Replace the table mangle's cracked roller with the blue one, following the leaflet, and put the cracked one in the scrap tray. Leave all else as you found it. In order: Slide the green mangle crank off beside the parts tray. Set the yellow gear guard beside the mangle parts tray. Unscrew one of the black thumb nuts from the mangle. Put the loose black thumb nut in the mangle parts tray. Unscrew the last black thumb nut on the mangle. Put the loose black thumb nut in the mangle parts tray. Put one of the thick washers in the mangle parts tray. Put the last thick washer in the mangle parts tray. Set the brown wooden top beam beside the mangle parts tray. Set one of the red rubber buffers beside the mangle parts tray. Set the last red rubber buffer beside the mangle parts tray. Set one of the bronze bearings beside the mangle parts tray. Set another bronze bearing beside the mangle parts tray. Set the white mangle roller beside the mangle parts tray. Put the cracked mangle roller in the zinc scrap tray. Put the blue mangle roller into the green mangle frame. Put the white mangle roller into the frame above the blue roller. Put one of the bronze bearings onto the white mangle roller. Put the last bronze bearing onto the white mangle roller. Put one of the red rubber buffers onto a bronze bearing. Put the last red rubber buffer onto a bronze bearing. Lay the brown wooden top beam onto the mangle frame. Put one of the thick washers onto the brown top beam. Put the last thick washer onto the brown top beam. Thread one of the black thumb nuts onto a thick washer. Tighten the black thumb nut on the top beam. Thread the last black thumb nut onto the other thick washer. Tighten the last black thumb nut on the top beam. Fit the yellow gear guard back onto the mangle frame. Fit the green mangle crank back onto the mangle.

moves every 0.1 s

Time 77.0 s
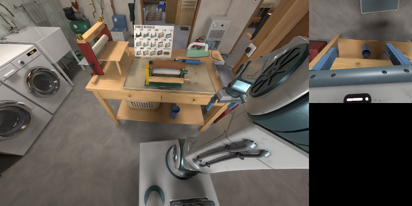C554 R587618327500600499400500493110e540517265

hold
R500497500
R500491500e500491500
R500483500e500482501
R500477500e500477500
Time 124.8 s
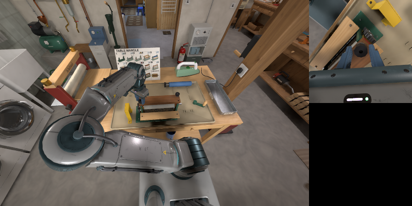C554 R478633350500600500427500569036e459556266

R500501499499553500500e482527500
R501501500499534500500
R500500501500513500500
hold
R501500500500500500500
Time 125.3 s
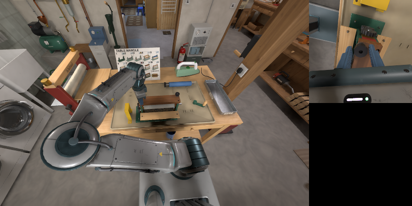C554 R478633350500600500460500592036e453563266

R500500500500500500463
R500500500500499500500
R500500499500494500500
R501500499500475500500
R501500499500455500500e515477500
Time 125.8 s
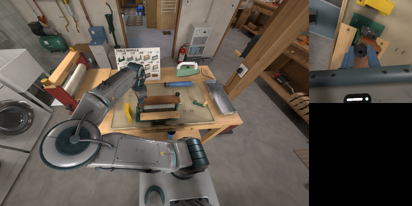C554 R478633350500600500440500580026e455561266

R501500499500444500500
R501500499500441500500e521472501
R501500499500441500500
R501500499500441500500e525472504
R501500499500441500500
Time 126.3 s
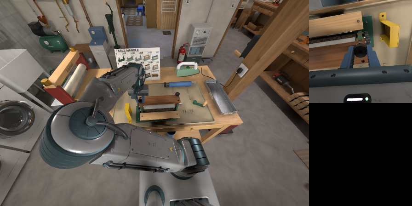C554 R478633350501600500401500489026e466546267

R501500499501441500500e529473506
R501500499500442500500
R501500499500442500500e530476509
R501500499500441501500
R501499499500441500500e531479511
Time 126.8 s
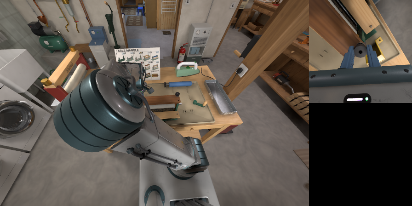C554 R478633350500600500460500408026e482533272

R501499499500442500500
R501499499500442501500e529485512
R501499499500441501500
R501499499501441500500e525489511
R501499499501442501500
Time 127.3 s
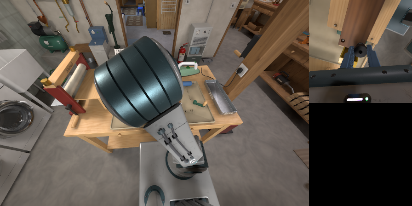C554 R478633350501600500559499420026e496526278

R501499499500446501500e520492509
R501497499500465500500
R501496499500486499500
R501496499500497500500
hold
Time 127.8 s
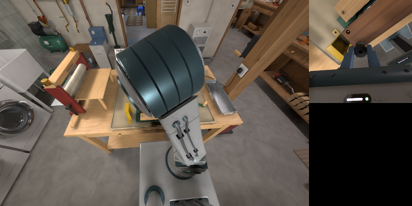C554 R478632350500600500587500451026e502524280

hold
hold
R501494499
R501489499
R501490499
hold
